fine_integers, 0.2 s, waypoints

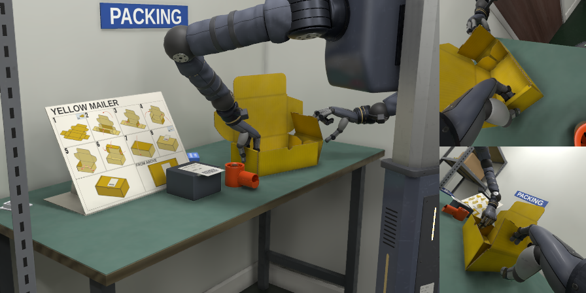R 468 -148 110, 27 66 -70, 28 64 71, 62, tips 15 9 124, 23 85 125, 6 85 126, -10 40 66, -21 39 60. L 460 155 47, 5 7 -100, -7 99 7, 3, tips 17 -36 123, 23 -54 122, 7 -54 121, -10 -43 54, -22 -42 51. Base. Camera -991 974 486, 87 -43 -23, -44 -90 0
46773,-14762,10958,5589,27205,11382,6166,1533,859,12436,2340,8525,12543,631,8524,12578,-1003,4026,6626,-2148,3909,5980,45996,15485,4685,-1127,30820,1063,311,1656,-3560,12347,2346,-5381,12238,671,-5363,12149,-1025,-4320,5402,-2246,-4212,5095,0,0,0

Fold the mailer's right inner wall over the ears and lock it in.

47139,-11650,10828,3770,28107,11465,6212,1545,833,12436,2338,8572,12543,627,8542,12581,-1009,4099,6589,-2122,3913,5989,45560,15884,2691,-1140,31067,1068,49,2146,-7606,10045,2081,-4209,11722,521,-4217,11596,-1032,-4281,5568,-2197,-4214,5109,0,0,-2
